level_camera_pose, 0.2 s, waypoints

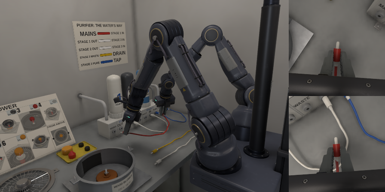R 86 432 1135, -12 94 33, 94 -1 35, 13. L -113 429 900, -33 94 8, 23 1 97, 13. Base. Camera 528, -2 27 96, 100 6 0
R521608534488594533594499535013 L472607475467594508523501597013 B500500500

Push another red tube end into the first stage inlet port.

R509609529483593532587500549000 L466608477468594513539500592000
